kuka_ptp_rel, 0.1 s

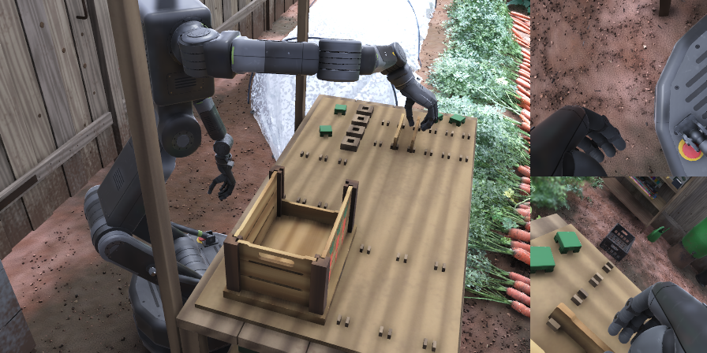R joints 96 42 -113 77 59 -63 84, 616 -339 932, 0 0 -100, 81 -58 0, 17, tips 15 31 125, 21 63 126, 4 62 125, -13 63 122, -28 65 109. L joints 22 20 -97 33 66 -24 28, 171 250 411, -65 5 -76, -76 8 65, 42, tips 15 -18 125, 21 -75 125, 4 -75 125, -12 -76 122, -27 -78 109. Torso joints 326. Base. Camera -329 -1367 1672, 33 75 -57, 91 -41 -1

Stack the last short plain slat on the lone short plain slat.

R: PTP_REL {A1 -0.99, A2 -0.25, A3 0.02, A4 -0.45, A5 -0.67, A6 0.60, A7 0.53}
R: GRIP(15.0)
R: SET_thumb({thumb_x -0.1, thumb_y 2.0, thumb_z -1.0})
R: SET_index({index_x 0.0, index_y -1.0, index_z -1.0})
R: SET_ring({ring_x 0.0, ring_y -1.1, ring_z 0.0})
R: SET_little({little_x 0.0, little_y -2.1, little_z 0.0})
L: GRIP(41.5)
